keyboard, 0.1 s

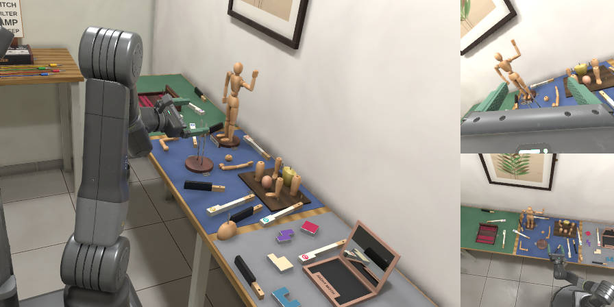R -35 543 1191, 75 11 65, 57 40 -72, 110. Base. Camera 799, 6 48 87, 99 -13 0

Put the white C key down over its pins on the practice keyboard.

> d19 f12 s8 k4 j1 x40
